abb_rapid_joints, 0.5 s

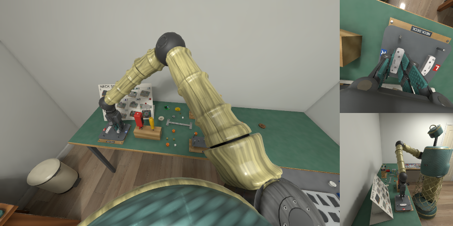R joints 113 4 43 89 -58 -50 94, 757 88 69, -1 0 -100, 52 85 -1, 20. Torso joints 672. Base. Head -24 44. Camera 125 -34 725, 66 -30 -69, -41 -91 0
MoveAbsJ [112.9,4.2,43.0,89.2,-58.1,-49.8,94.3], vmax, fine, tool0;
g_MoveTo 20.1;
Set_torso [672.2];
Set_base [0.0,0.0,0.0];
Set_head [-24.4,43.9];

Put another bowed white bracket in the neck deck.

MoveAbsJ [112.7,4.1,42.7,89.3,-58.2,-49.5,94.4], vmax, fine, tool0;
g_MoveTo 0.0;
